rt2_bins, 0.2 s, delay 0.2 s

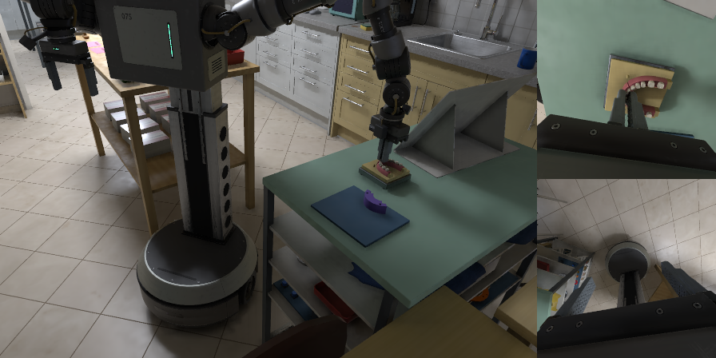R 380 -71 279, 0 0 -100, 0 -100 0, 110. L 57 731 62, 0 0 -100, 63 77 0, 6. Camera 1131 733 633, -79 -27 -54, -34 94 2

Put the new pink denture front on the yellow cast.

0 128 128 128 128 128 128 0 128 128 127 128 128 128 215
